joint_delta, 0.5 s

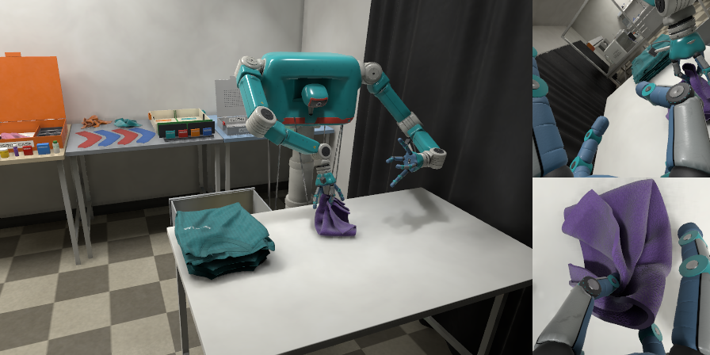R joints 63 10 -101 87 36 -62 -93, 365 31 894, 34 15 -93, -85 -38 -37, 2, tips 0 -7 124, 76 0 122, 0 9 124, -75 0 122. L joints 8 44 -16 82 138 -70 -10, 416 264 1081, 22 -98 0, -98 -22 -1, 45, tips 0 29 123, 96 0 108, 0 -29 123, -95 0 110. Torso joints 656. Base. Camera 1773 -472 1615, -91 15 -39, 15 99 3

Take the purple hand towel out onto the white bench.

R455504478545409459591498t500527479i501500500m500465470r499500500 L500500500500500500500501t500499500i500500500m500500500r497500497 B500500500
